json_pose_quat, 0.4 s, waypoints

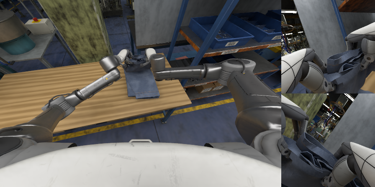R 733 -45 226, 48 11 -87, 87 11 49, 10, tips 15 28 135, 26 54 136, 7 55 137, -11 52 131. L 725 59 228, 40 -46 -79, -83 18 -52, 8, tips 15 -30 136, 26 -53 135, 8 -55 137, -11 -52 132. Base. Head 0 57. Camera 127 0 692, 54 0 -84, 0 -100 0
{"right": {"position": [0.733, -0.045, 0.226], "rotation": [0.149, 0.635, 0.731, 0.202], "gripper": 0.010, "thumb": [0.015, 0.028, 0.135], "index": [0.026, 0.054, 0.136], "middle": [0.007, 0.055, 0.137], "ring": [-0.011, 0.052, 0.131]}, "left": {"position": [0.725, 0.059, 0.228], "rotation": [0.028, -0.555, 0.767, -0.321], "gripper": 0.008, "thumb": [0.015, -0.030, 0.136], "index": [0.026, -0.053, 0.135], "middle": [0.008, -0.055, 0.137], "ring": [-0.011, -0.052, 0.132]}, "base": [0.000, 0.000, 0.000], "head": [-0.001, 1.000]}

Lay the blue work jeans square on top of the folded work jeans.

{"right": {"position": [0.710, -0.050, 0.203], "rotation": [0.163, 0.621, 0.734, 0.221], "gripper": 0.000, "thumb": [0.017, 0.048, 0.130], "index": [0.023, 0.047, 0.133], "middle": [0.006, 0.048, 0.134], "ring": [-0.011, 0.051, 0.131]}, "left": {"position": [0.700, 0.053, 0.204], "rotation": [0.058, -0.550, 0.767, -0.327], "gripper": 0.000, "thumb": [0.018, -0.052, 0.130], "index": [0.023, -0.045, 0.132], "middle": [0.006, -0.048, 0.133], "ring": [-0.011, -0.051, 0.132]}, "head": [-0.001, 0.998]}
